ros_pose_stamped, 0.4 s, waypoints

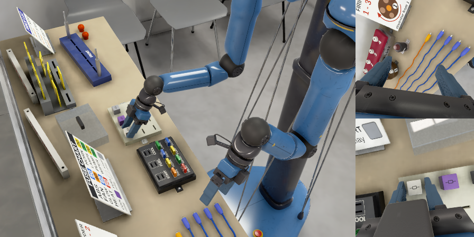R 532 -246 41, 52 0 -85, -1 -100 0, 42. L 459 271 256, 50 7 -87, -81 -33 -49, 94. Base. Camera 846 779 1216, -32 -61 -72, -89 45 1
right_pose: {position: {x: 0.5322, y: -0.2458, z: 0.0412}, orientation: {x: 0.963, y: -0.004, z: 0.270, w: 0.001}}
right_gripper: {position: 0.0417}
left_pose: {position: {x: 0.4591, y: 0.2705, z: 0.2555}, orientation: {x: -0.792, y: 0.553, z: -0.191, w: 0.176}}
left_gripper: {position: 0.0940}
base: {forward: 0.0000, left: 0.0000, turn_left: 0.000}

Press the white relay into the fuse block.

right_pose: {position: {x: 0.5324, y: -0.2457, z: 0.0409}, orientation: {x: 0.963, y: -0.004, z: 0.269, w: 0.001}}
right_gripper: {position: 0.0170}
left_pose: {position: {x: 0.4589, y: 0.2707, z: 0.2555}, orientation: {x: -0.792, y: 0.553, z: -0.191, w: 0.176}}
base: {forward: -0.0001, left: 0.0000, turn_left: 0.000}
